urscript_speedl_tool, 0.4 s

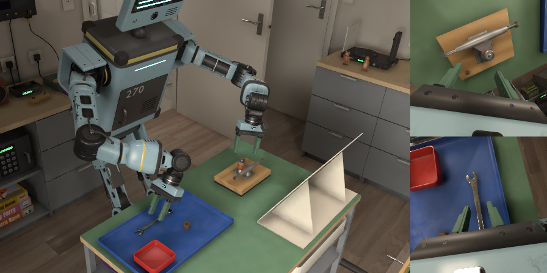R -125 1028 1195, -36 85 -39, -76 -2 65, 38. L 207 954 1522, -16 97 -19, -95 -20 -23, 76. Base. Camera 1862, 2 51 86, 100 -4 0

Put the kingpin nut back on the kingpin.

speedl(in_tool([0.000, 0.000, 0.000, 0.00, 0.00, 0.00]), a=5) # right
rq_move(167) # right
speedl(in_tool([-0.074, -0.032, 0.021, 0.55, -0.12, -1.71]), a=5) # left
rq_move(79) # left
set_base([0.000, 0.000, 0.000])
